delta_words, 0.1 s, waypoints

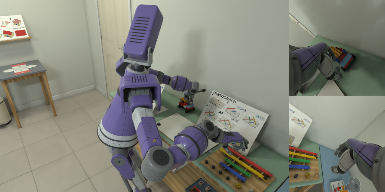R 422 689 714, 41 91 -5, 91 -40 13, 42, tips 15 18 124, 24 75 125, 6 76 125, -10 40 66. L 366 887 1472, 1 100 -3, 16 -3 -99, 18, tips 17 -24 107, 17 -70 108, 7 -43 74, -10 -40 66. Base. Camera 981, 0 48 87, 100 1 0

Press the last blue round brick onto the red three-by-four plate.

R right 0 tipaway 0 open 1t500500500i500500500m500499500r500500500 L up 30 away 10 ccw 4 tipright 4 open 23t497516510i498487509m500500500r500500500 B500500500
